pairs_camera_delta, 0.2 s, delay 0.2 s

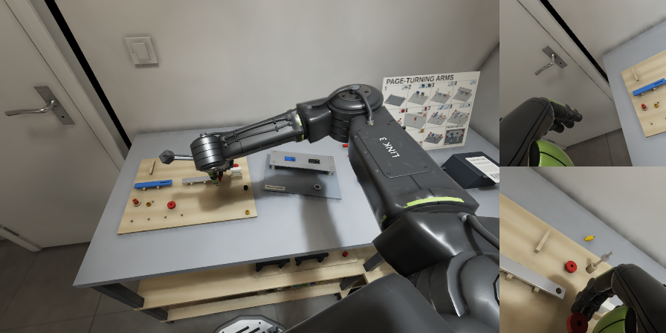R -101 35 634, 0 70 72, -1 -72 70, 19, tips 16 28 124, 24 62 125, 7 62 125, -10 42 57, -22 41 52. L -390 35 238, 0 70 72, 39 66 -64, 96, tips 15 12 123, 21 -106 124, 4 -106 125, -13 -107 122, -28 -104 102. Base. Head -23 46. Camera 571, 0 -70 -72

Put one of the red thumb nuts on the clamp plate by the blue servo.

R: position x=+43 y=-32 z=+21 rotation rx=-0.1 ry=-9.9 rz=-9.8 grip=-15 thumb thumb_x=+1 thumb_y=+8 thumb_z=-2 index index_x=-1 index_y=-3 index_z=-1 middle middle_x=+0 middle_y=-4 middle_z=-2 ring ring_x=+0 ring_y=+0 ring_z=+0 little little_x=+0 little_y=+0 little_z=+0 | L: position x=+0 y=+0 z=+0 rotation rx=+0.0 ry=-0.1 rz=+0.1 | base forward=+0 left=+0 turn_left=+0.0
